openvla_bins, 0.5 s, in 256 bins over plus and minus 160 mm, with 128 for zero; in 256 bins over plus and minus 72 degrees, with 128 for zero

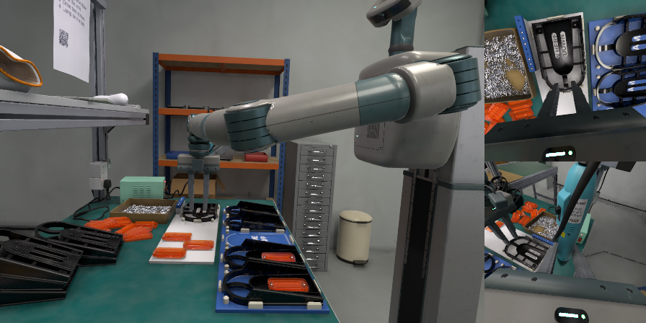R -134 -14 1198, -77 59 -23, -37 -13 92, 36. L -141 144 972, -3 99 13, 100 3 5, 31. Base. Camera 328, 4 -99 -13

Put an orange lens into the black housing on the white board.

128 128 128 128 128 128 51 111 130 37 128 128 128 61 128 128 128
